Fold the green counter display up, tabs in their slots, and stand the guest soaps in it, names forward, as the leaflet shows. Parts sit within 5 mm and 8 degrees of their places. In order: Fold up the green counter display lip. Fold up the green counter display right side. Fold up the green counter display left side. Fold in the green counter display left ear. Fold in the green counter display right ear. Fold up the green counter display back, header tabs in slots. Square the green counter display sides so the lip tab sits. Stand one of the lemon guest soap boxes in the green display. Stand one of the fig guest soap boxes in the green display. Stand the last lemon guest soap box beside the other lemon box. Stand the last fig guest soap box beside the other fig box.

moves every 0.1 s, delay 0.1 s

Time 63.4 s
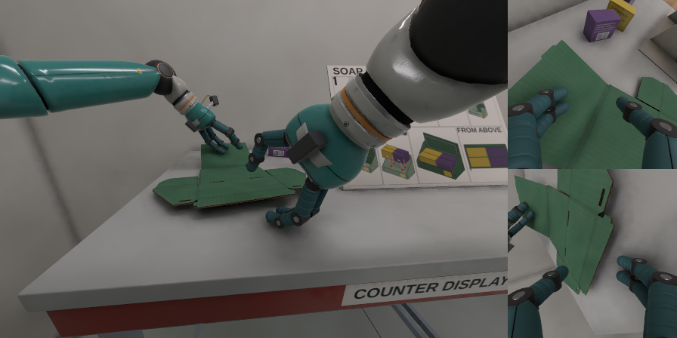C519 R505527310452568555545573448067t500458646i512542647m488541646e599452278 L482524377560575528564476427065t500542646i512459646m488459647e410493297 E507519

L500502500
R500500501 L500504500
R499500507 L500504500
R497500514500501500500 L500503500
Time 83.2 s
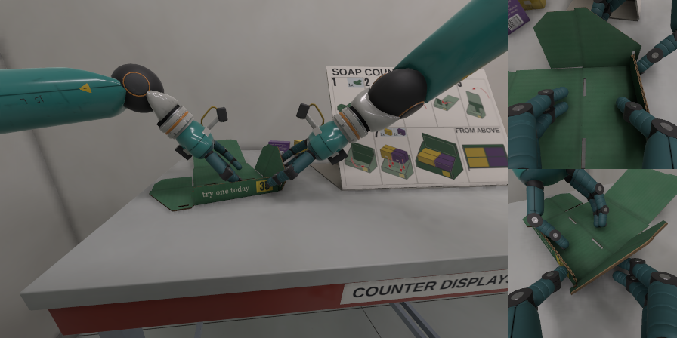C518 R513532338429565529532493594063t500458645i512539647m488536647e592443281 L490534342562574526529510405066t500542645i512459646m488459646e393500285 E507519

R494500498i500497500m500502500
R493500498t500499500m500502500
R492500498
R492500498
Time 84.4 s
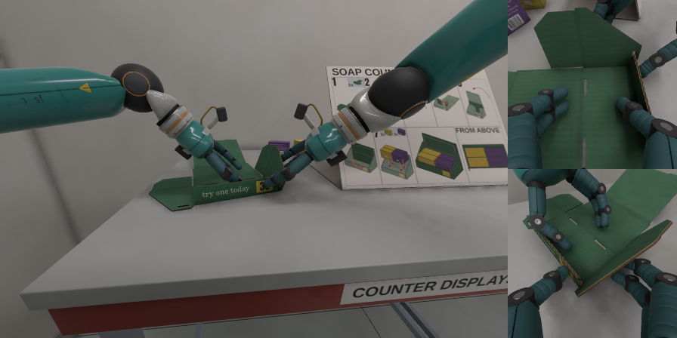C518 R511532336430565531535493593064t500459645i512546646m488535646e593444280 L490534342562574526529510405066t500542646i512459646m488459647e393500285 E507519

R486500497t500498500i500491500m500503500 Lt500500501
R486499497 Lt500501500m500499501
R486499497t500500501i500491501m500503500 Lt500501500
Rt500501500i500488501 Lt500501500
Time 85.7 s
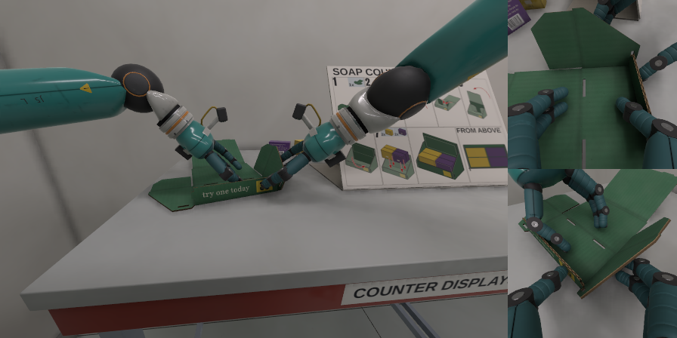C518 R511532336432565534539493592069t500457646i512545647m488540646e594445280 L490534342562574526529510405066t500541645i512459646m488458646e393500285 E507519

Ri500477497
R496502497i500476497
R497502497t500502500 Lt500502501
Ri500476497 Lm500502501
R497501498i500476496
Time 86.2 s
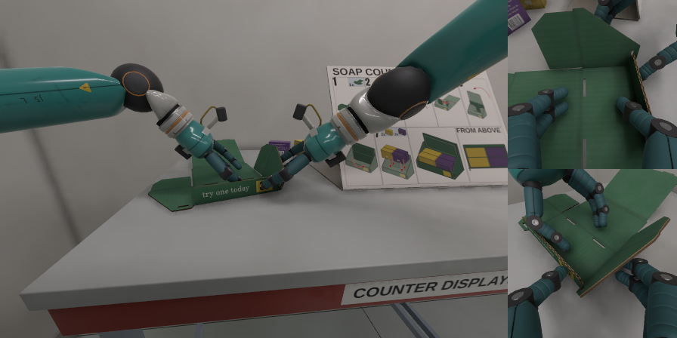C518 R511532336431565534538492592067t500457646i512543647m488540646e594444280 L490534342562574526529510405066t500542646i512459646m488458647e393500284 E507519

R498501498t500502500
Rt500503500 Lt500503501
Ri500479496
Ri500480496
Ri500481496 Lm500502501
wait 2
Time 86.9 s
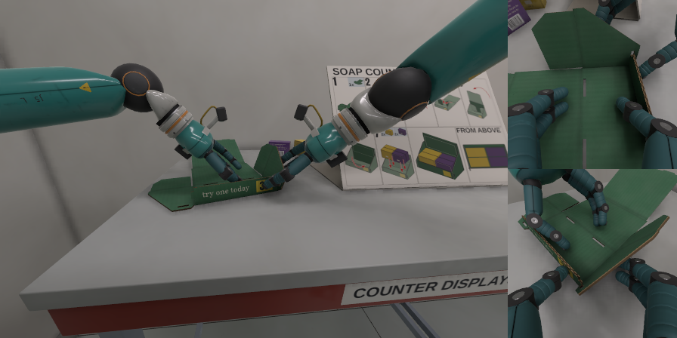C518 R512532336431565533538493592065t500458646i512538646m488540646e594444280 L490534342562574526528510405066t500542646i512459646m488459647e393500284 E507519

R497500498i500482497
R498500498i500483497 Lt500503500
hold
R498500499i500484497 Lm500502501
R498500499i500485497 Lm500502501
Rt500502499i500486497 Lt500502501
Ri500487498
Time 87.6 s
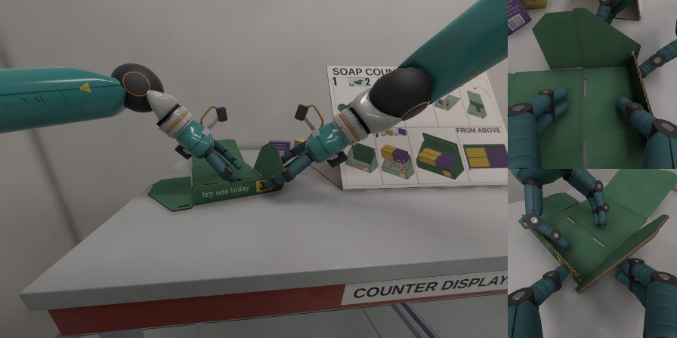C518 R512532336431565533537493592063t500459645i512537646m488540646e594444280 L490534343562574526529510405066t500542645i512459646m488459646e393500284 E507519

Ri500488498
Rt500501500i500489498
R498500499
R499500499i500490499
R500500499i500491499
hold
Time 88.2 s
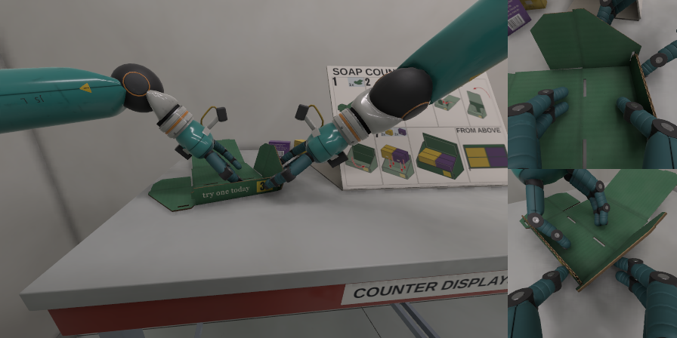C518 R512532336431565532537493593061t500458645i512533646m488540646e594444280 L490534343562574526529510405066t500542645i512459646m488459646e393500285 E507519

R501500502i500498500 Lt500502502
Ri500500501
Rt500501501i500502501
Ri500503501
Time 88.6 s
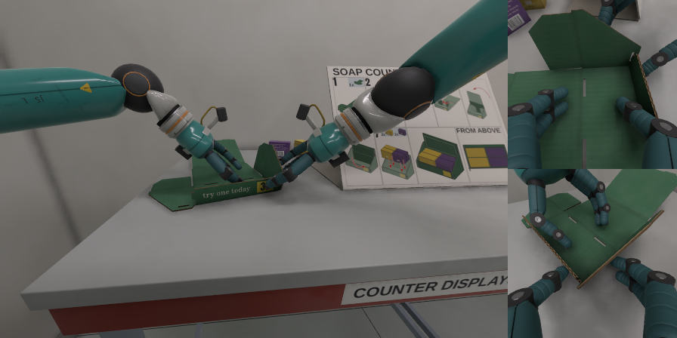C518 R513532336431565532536493593061t500458645i512533646m488540646e595444279 L490534342562574526528510405066t500542646i512459646m488458647e393500285 E507519

Rt500500501i500504500 Lt500503501
Ri500505500
Ri500505500 Lm500503501
Rt500501500i500505500
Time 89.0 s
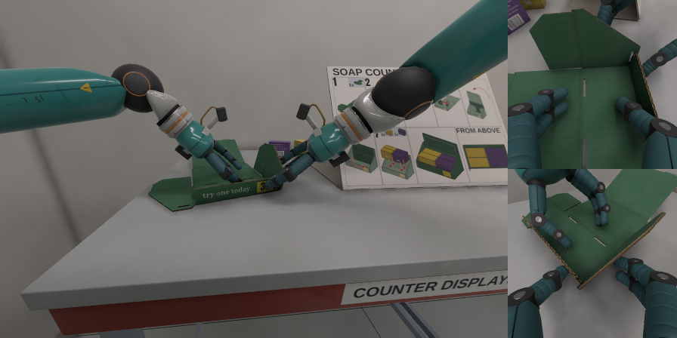C518 R513532336431565532536492593064t500458646i512537647m488540646e595444279 L490534342562574526528509405066t500541646i512459646m488458647e393500285 E507519

Ri500504500
Rt500501499 Lt500504500
Ri500502499 Lm500504501
hold
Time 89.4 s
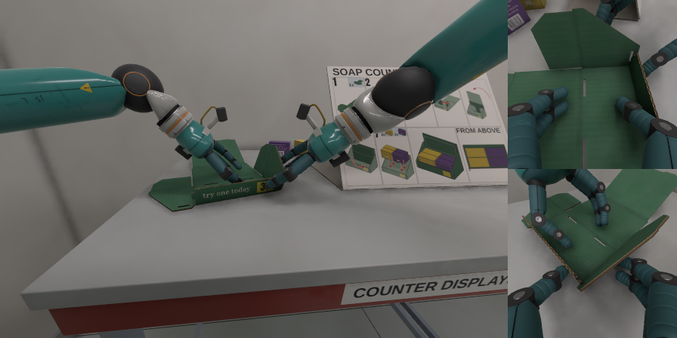C518 R513532336431565532536492593066t500458646i512541647m488540646e595444279 L490534343562574526528510405066t500542646i512459646m488459647e393500285 E507519

R500502503i500501500
R499502503
R498501503
R497501504t500502500
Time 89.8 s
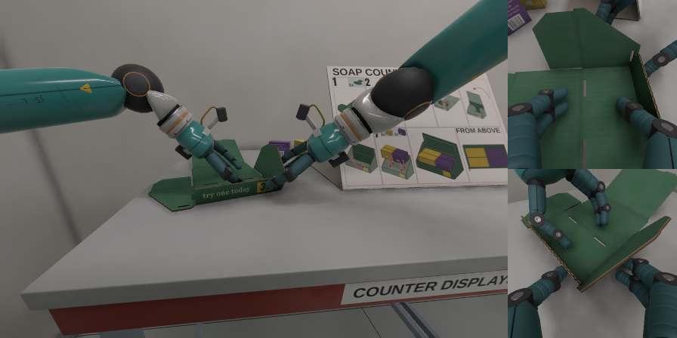C518 R513532336431565532536492593068t500457645i512543646m488540646e594444280 L490534343562574526529510405066t500542645i512459646m488459647e393500285 E507519

Ri500499500
Lt500503501
Rt500503500i500498500
Ri500498501
Ri500497501
